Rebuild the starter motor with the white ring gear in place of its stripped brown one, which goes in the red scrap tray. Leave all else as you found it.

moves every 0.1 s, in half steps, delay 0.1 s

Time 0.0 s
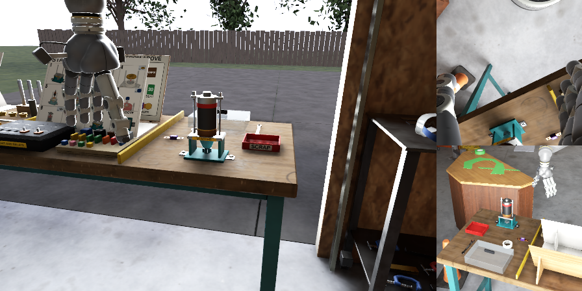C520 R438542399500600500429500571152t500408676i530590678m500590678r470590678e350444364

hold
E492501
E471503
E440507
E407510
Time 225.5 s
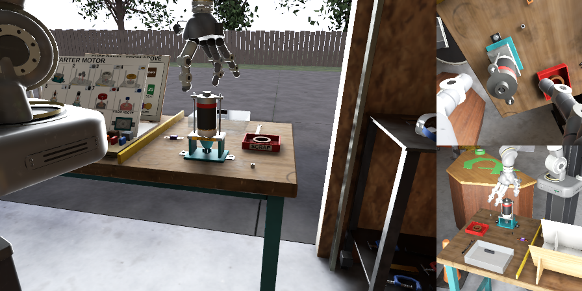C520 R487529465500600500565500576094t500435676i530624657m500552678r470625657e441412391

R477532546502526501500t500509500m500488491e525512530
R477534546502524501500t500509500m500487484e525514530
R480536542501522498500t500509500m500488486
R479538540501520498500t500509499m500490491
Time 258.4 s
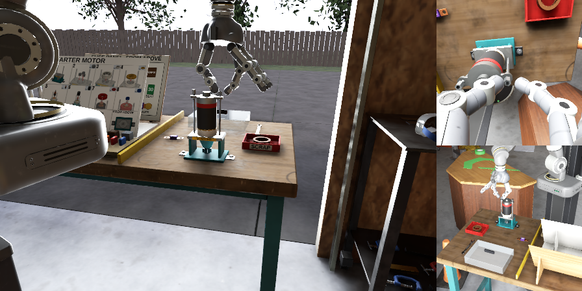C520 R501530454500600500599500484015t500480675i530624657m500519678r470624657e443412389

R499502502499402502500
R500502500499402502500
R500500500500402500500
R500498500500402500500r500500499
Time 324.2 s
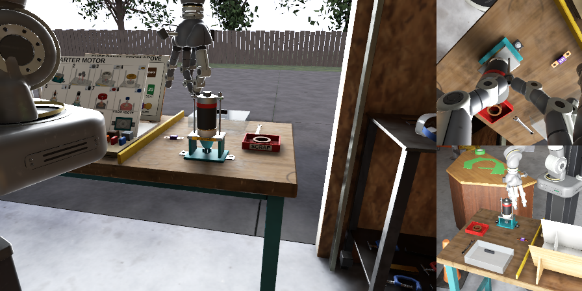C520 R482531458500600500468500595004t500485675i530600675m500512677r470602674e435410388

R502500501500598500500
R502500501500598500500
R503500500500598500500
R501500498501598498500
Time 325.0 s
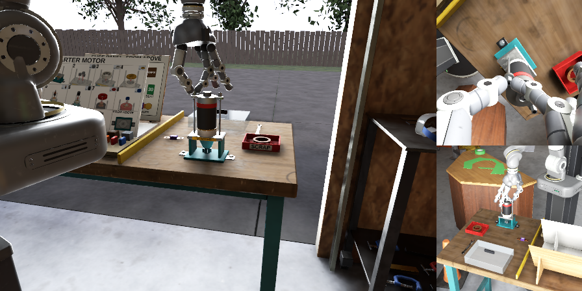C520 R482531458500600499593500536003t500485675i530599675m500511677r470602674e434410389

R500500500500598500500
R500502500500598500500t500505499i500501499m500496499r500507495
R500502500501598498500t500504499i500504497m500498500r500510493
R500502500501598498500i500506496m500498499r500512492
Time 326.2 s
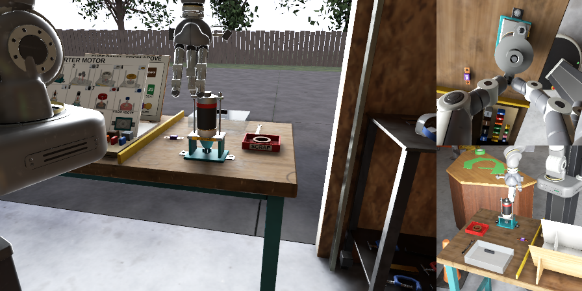C520 R482531458500600500477500403005t500485675i530609669m500513678r470613667e431410391

R501498498500548500500t500501500m500499500r500501500
R501496498500502500500t500499500i500499500m500501500
R500498500500452500500t500497500m500502500
R500500500500416500500t500496500m500504500r500500501
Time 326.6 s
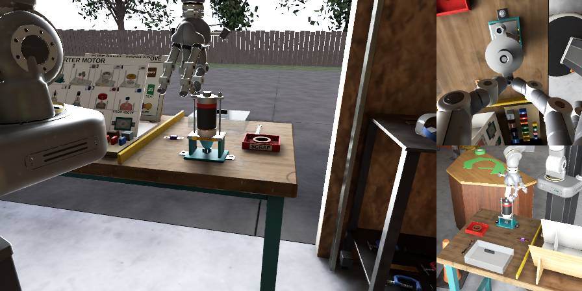C520 R482530458500600500472500404007t500484675i530608669m500514678r470613666e431410390

R501500498500404500500t500496500i500502499m500504500r500501500
R503500500500402500500i500508495r500505496
R502500501500402500500t500498501i500510493m500502500r500507495
R499500502500402500500t500498501i500511492r500508493
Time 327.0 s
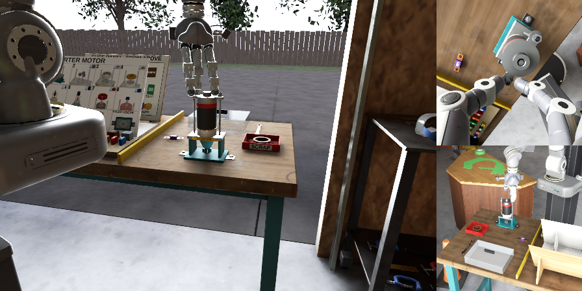C520 R483530458500600500545500411014t500481675i530614665m500518678r470618663e432410390

R500500500500404500500i500509493m500501500r500506494
R500498500500404500500t500499500i500506495r500505496
R500500500500404500500i500504497r500505496
R500500500500404500500
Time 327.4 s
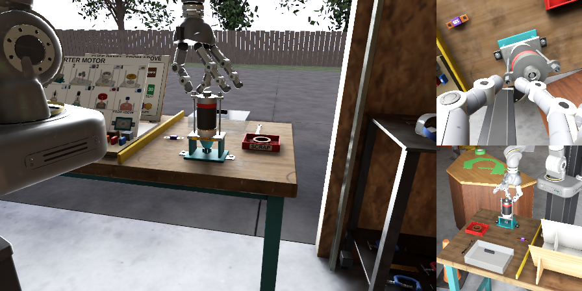C520 R482530458500600500594500465015t500479676i530624658m500517677r470621660e432410389

R502500501500404500500r500503497
R502500501499404502500m500503501r500502498
R502500501499404502500
R500500500500404500500m500501500
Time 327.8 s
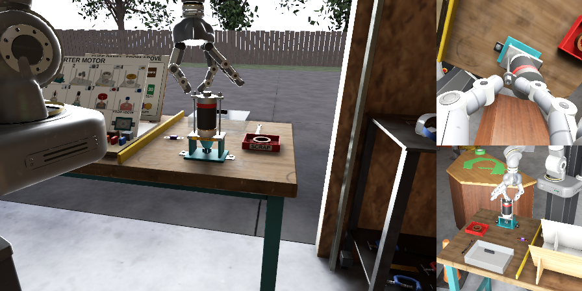C520 R483530458500600500589500546017t500479676i530625657m500519678r470624657e433410389

R500502500500404500500t500505500m500495500
R500504500500402500500
R499504502500422500500t500505500m500495500
R500502500500462500500t500501499m500498499
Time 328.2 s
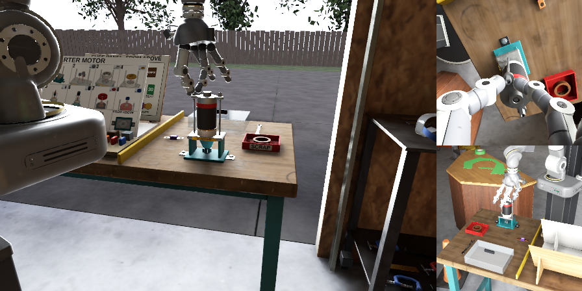C520 R482531458500600500544500590008t500483676i530625657m500514678r470625657e434410389

R500502500t500503498i500498502m500494497r500496503
Rt500507497i500494505m500490495r500493506
Rt500508497i500491508m500488495r500493506
R500500500500520500500t500511495i500492507m500485493r500492506
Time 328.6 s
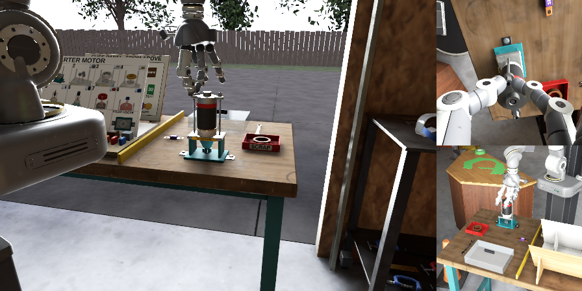C520 R482531458500600500545500589004t500484675i530618663m500512676r470618663e434410389

R500500500500558500500t500512495i500492506m500484493r500492506
R500500500500586500500i500492506m500484493r500492506
R500500500500596500500t500508497i500496503m500490496r500492505
R500504500500598500500t500502500i500502499m500500501r500493504
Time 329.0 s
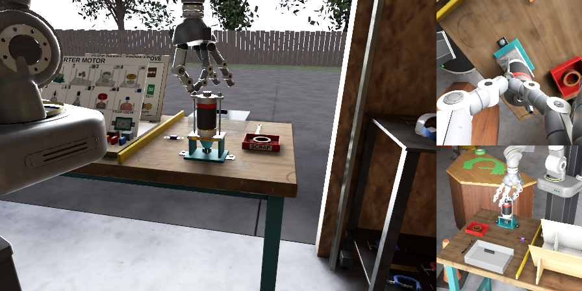C520 R482530458500600500585500552000t500488673i530609670m500507674r470609669e433410389

R500506500500598500500i500504497m500499500r500498501
R500506500500598500500t500502500i500504497m500497500r500499500
R501506498500598500500i500504497
R500506497500598500500t500501500i500505496m500500501r500502499
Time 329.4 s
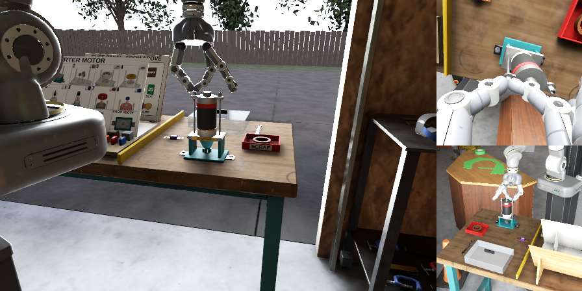C520 R483530458500600500598500480000t500487674i530611669m500508675r470605671e432410390

R498506496500598500500i500506496m500499500r500504498
R497506498500598500500r500504498
R497508498499578502500t500501500i500505496m500499500r500503498
R497508498499540502500t500498501i500506495m500504502r500507495
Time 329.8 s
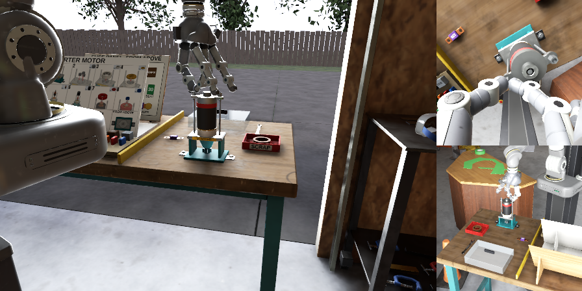C520 R483530458500600500560500420000t500487674i530616664m500508675r470610668e432410390

Rt500494501i500508493m500508502r500513491
R498506499500500500500t500492502i500508493m500510503r500513490
Rt500493501m500509502
Rt500495501m500505501
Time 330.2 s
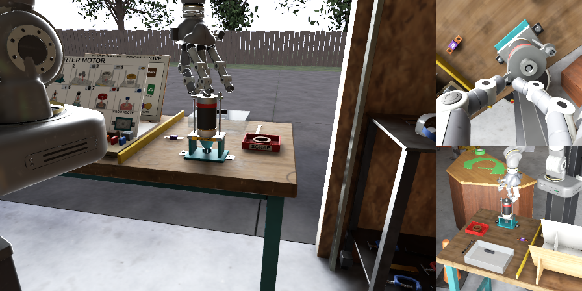C520 R483531458500600500559500419016t500480676i530624657m500519678r470624658e432410390

Rt500498500m500502500
hold
hold
R500500500500458500500
R500500503500418500500
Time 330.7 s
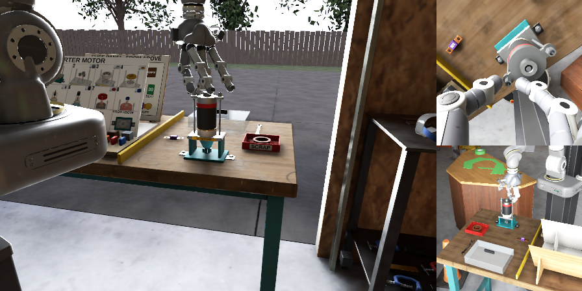C520 R482531458500600500569500428018t500479676i530625657m500519678r470624657e432410390

R502500501500406500500
R502500501500404500500m500501501
R503502502500404500500
R503502502500404500500m500504502
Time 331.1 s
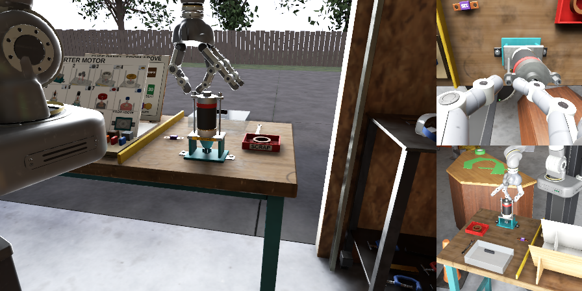C520 R482531458501600500600499502014t500479676i530625657m500516677r470624657e432410390

R503502500499414502500t500505500m500499501
R500500500500448503500m500497501
R500500500m500495500
R500500500500500500500t500501500m500499500
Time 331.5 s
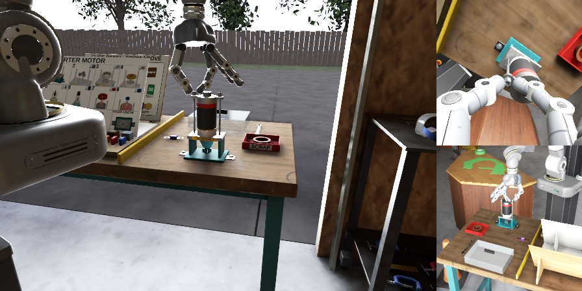C520 R483531458500600500594500534008t500482676i530625657m500514678r470624657e433410390

Rt500504498i500497502m500495497r500498502
Rt500507497i500493506m500489495r500494505
Rt500509496i500493506m500487494r500493506
Rt500511495i500492506m500486493r500492506
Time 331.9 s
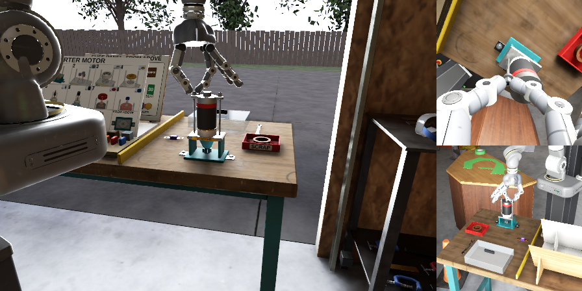C520 R483531458500600500594500533003t500483675i530618662m500510676r470619662e433410390

R500500500500510500500t500511495i500492506r500492506
R501500498500544500500t500511496i500492506m500488495r500492506
R501502498500578500500t500507498i500492505m500495499r500492505
R498506499500594500500t500501500i500493504m500502502r500495503
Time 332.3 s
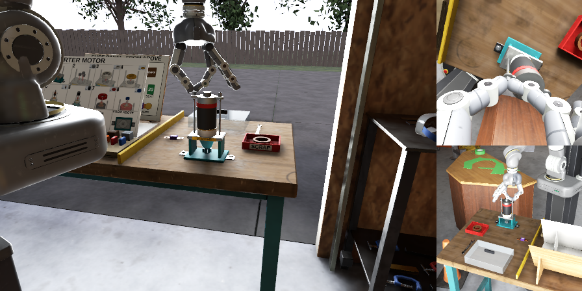C520 R483530458500600500600500502000t500487674i530610668m500507674r470610669e433410390

R498506499500596500500i500498501r500499500e504500498
R500506497500596500500i500503498r500502498
R500506497500596500500i500505497m500499500r500504498
R497506498500596500500r500503498
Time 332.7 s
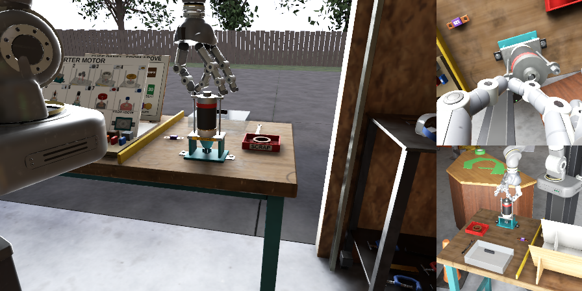C520 R483530458500600500576500434000t500486674i530609669m500508675r470610668e433410389

R496506499499596502500i500503498r500502499
R496506499499596502500r500501499
R497506500500596500500
R494506501500588500500t500501500
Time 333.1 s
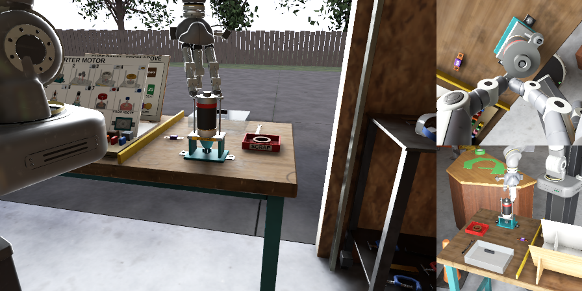C520 R483530457500600500504500400000t500486674i530612667m500509675r470612667e432410390

R494506501500552500500t500501500m500499500
Rt500499500i500499500m500501500r500499501
Rt500497500m500502500
Rt500496500m500503500
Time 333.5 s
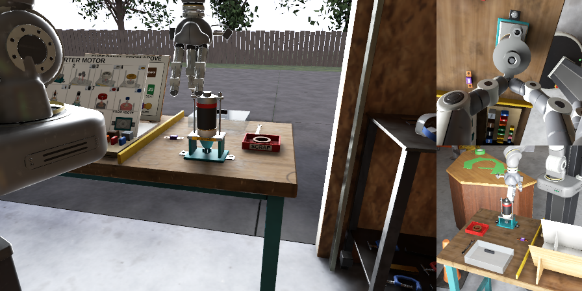C520 R483531457500600500489500401003t500485674i530611667m500511675r470612667e432410390

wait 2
Rm500501501
R499500502
hold
Rt500501500
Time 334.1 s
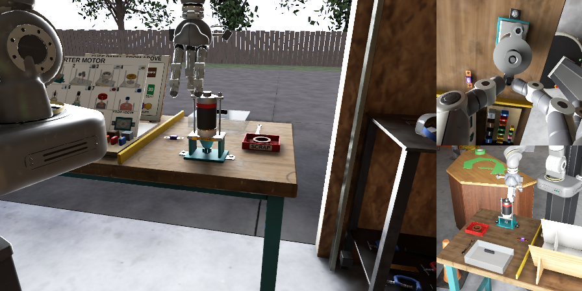C520 R482531458500600500489500401008t500482674i530611667m500514676r470611668e432410390

R500500500500492500500m500499500
R502500501500456500500
R502502501500420500500m500498500
R503502500500406500500
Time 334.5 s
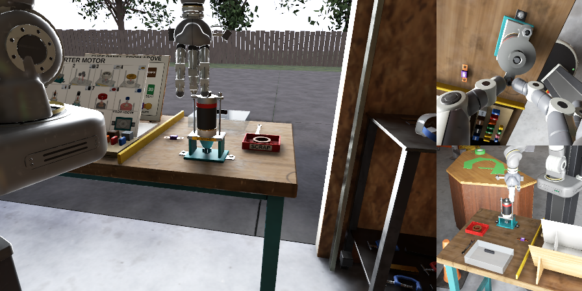C520 R483531458500600500531500405007t500483674i530611667m500514676r470611668e432410390

R500500500500402500500m500498499
R500500500500426500500t500497502i500514490m500503502r500513489
R500500500500466500500t500502500i500511493m500496499r500511492
Rt500508497i500501500m500488495r500502499
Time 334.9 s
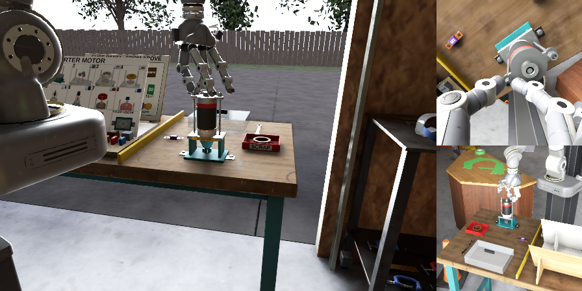C520 R483531458500600500568500427009t500482675i530621660m500514677r470620661e432410390

Rt500513495i500492506m500481492r500492506
Rr500492506
Rt500508497i500492506m500487495r500492506
R500502500499522502500t500504499i500492505m500494498r500492505
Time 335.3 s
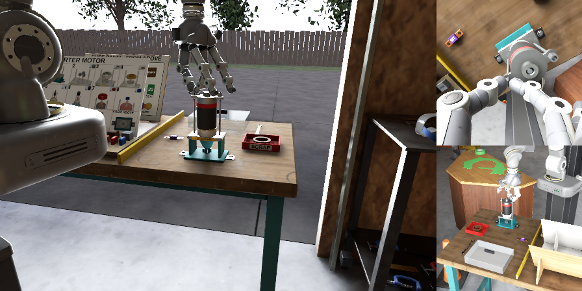C520 R483530458501600500568500427000t500487673i530613666m500507674r470613667e432410389

R497506500499562502500t500498501i500494504m500502501r500496503
R497506500500588500500i500499500r500502499
R496506499500596500500t500500501i500503498m500499501r500503498
R497506500500594500500t500501500i500504497m500499501r500503497
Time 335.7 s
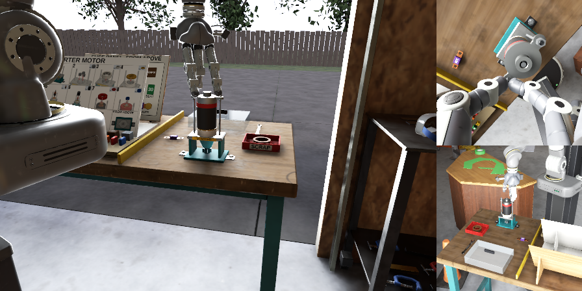C520 R483530458500600500517500401000t500486674i530609669m500509675r470611668e432410390

R497506500500562500500t500499500i500506496m500501501r500504496
Rt500496501i500510493m500506502r500510492
R496506502499504502500t500493502i500512491m500510503r500512491
Ri500510492m500509503r500509493
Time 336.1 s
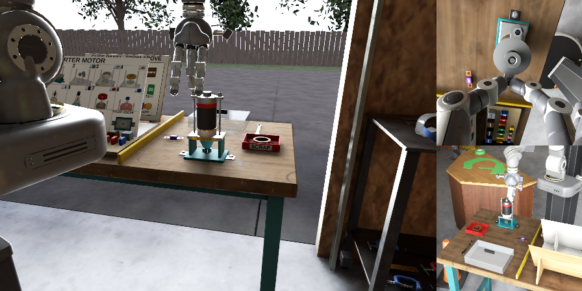C520 R482531458500600499489499401011t500482675i530621661m500516677r470621660e432410390

Rm500507502r500505496
Rt500498500m500503500
Rm500501500
Rm500499500
hold
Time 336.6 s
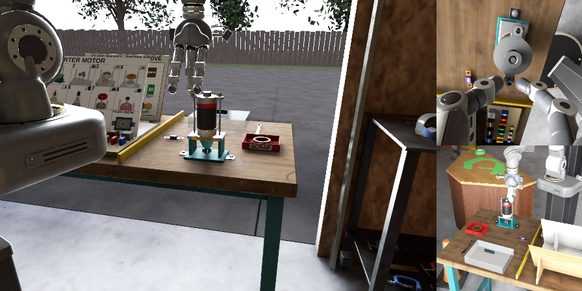C520 R482531458500600500489499401017t500479676i530624657m500520678r470624657e432410391

hold
R500500500500458500500
R500500500500416500500
R503500500500404500500
R503500500502402501500
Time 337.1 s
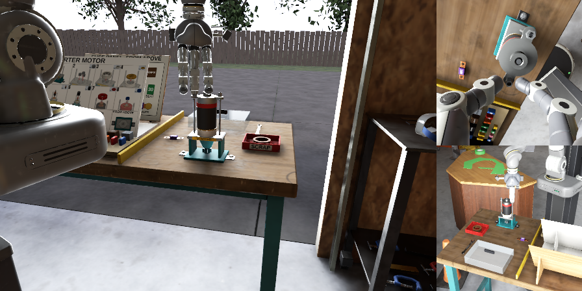C520 R483531458500600499538499408016t500479676i530624657m500519678r470624657e432410390

R500500500502402501500
R500500500500402500500
R499500502500404500500
R503500502500404500500
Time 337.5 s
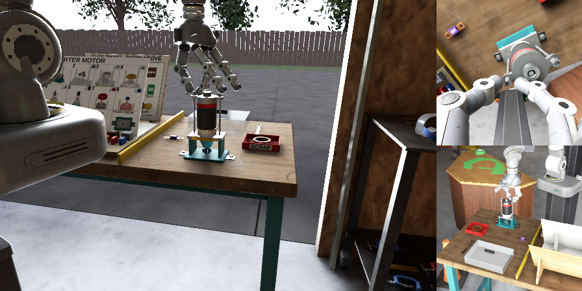C520 R482531458500600500587500451014t500479676i530624657m500516677r470624657e433410390

R503502502500402500500m500504501
R504502501500408500500t500504500m500500501
R503502500500444500500t500505500m500498501
R501500498500482500500m500497501
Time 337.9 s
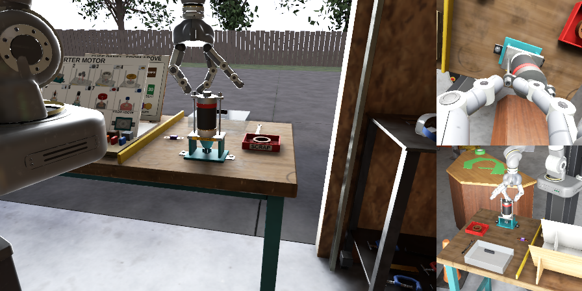C520 R483531458500600500598500518012t500481676i530624657m500516677r470624657e434410389

R500500500t500501500m500499500
Rt500505498i500497503m500494497r500497502
Rt500509496i500493506m500488494r500493506
Rt500510495i500493506m500487494r500493506
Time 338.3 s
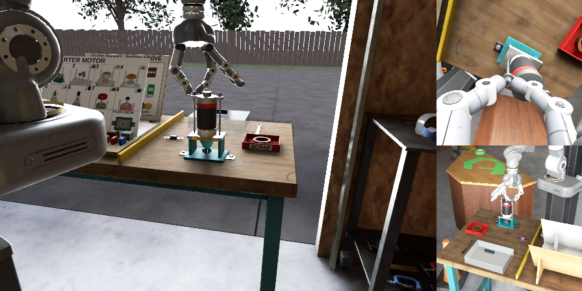C520 R483531458500600500598500521005t500483676i530622660m500511676r470621660e434410389

Rt500511495i500492506r500492506
R502500501500508500500t500511495i500492506m500487494r500492506
R502500501500542500500t500511495i500492506m500486493r500492506
R501500498500578500500t500510497i500492505m500489496r500492505
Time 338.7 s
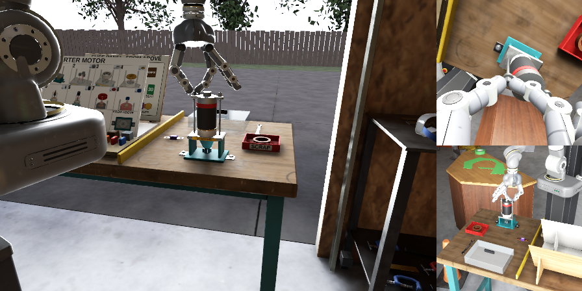C520 R483531458500600500600500507001t500484675i530612667m500509675r470612667e433410390

R501502498500596500500t500505498m500496499r500493504
R498506499500600500500t500501500i500499500m500503502r500499501
R500506497500600500500m500501501r500502499
R498506496500600500500i500503498m500500501r500504497
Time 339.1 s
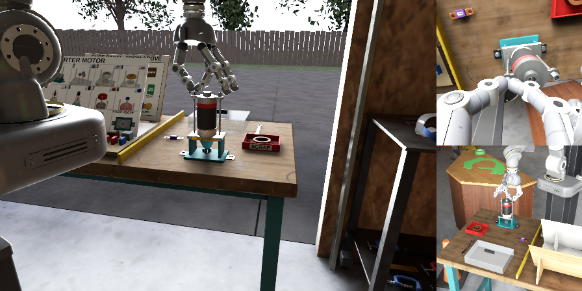C520 R483530458500600500578500438000t500486674i530608669m500508675r470608670e432410390

R497506498500598500500i500504498r500504497
R497506500500598500500i500503498
R497506500500600500500i500502498
R496506499499592502500t500501500i500501499
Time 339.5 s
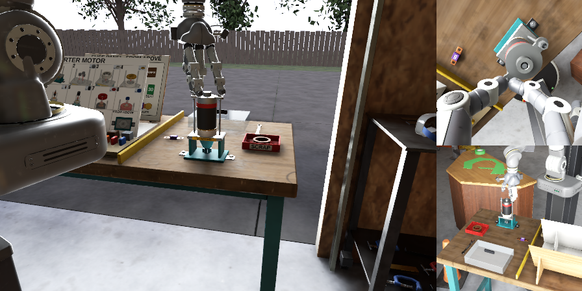C520 R483530458501600500524500403000t500486674i530611668m500509676r470612667e432410390

R494504501499556502500i500501500m500499500r500499500
R495506504500520500500t500499500i500500501m500501500r500499501
R496506502t500497500m500502500
Rt500496500m500503500
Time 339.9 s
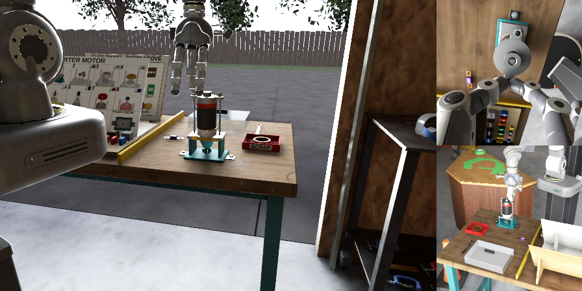C520 R483530457500600500489500401001t500486674i530613667m500510676r470611667e431410390

Ri500500499
Ri500499500
hold
hold
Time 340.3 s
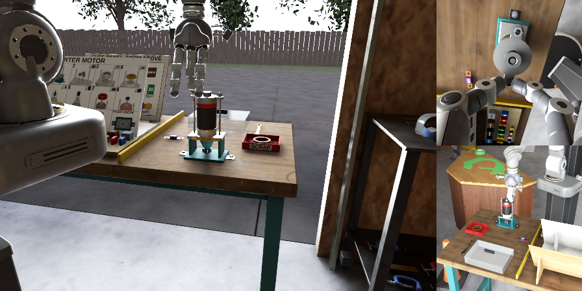C520 R483531458500600500489500401007t500482674i530611668m500513676r470611668e431410391

hold
Rt500497502i500501499m500503502r500501499
Rt500479507i500504497m500521507r500504497
Rt500452508i500509493m500549508r500509493
Rt500434501i500512491m500560502r500512491
Rt500444495i500510492m500555495r500510492
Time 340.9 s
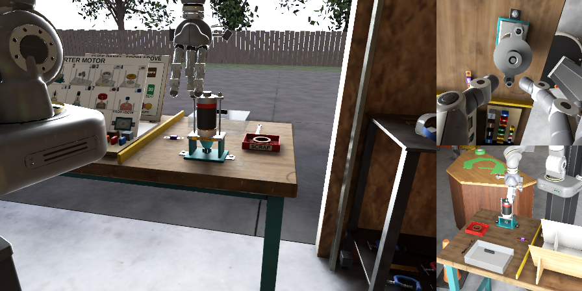C520 R483531458500600500489500401090t500443683i530619661m500557685r470619662e431410391

Rt500464493m500534494
Rt500484495
Rt500493497m500505498
Rm500501499
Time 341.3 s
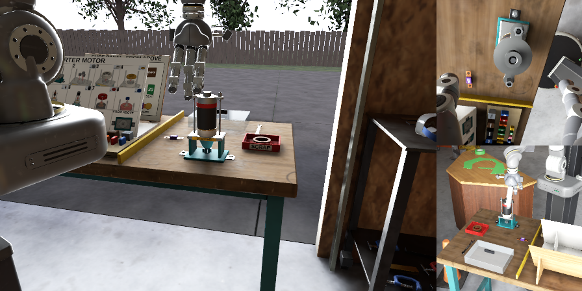C520 R483531458500600500489500401152t500409677i530624657m500590679r470625657e431410391

R500498500500496500500t500507499m500492499
R500496500500490500500t500511500m500489500
R500496500500484500500t500511500m500489500
R500494500500478500500t500509499m500489499
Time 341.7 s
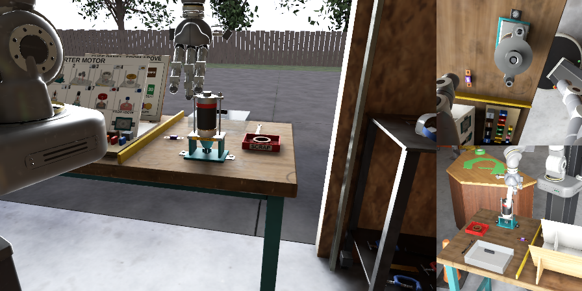C520 R483530458500600500494500400140t500417677i530625657m500580678r470625657e431410390

R500492500500474500500t500507499m500489499
R500492500500472500500t500506500m500489500
R500492500500470500500t500506499m500487500
R500492500500468500500t500507500m500487501
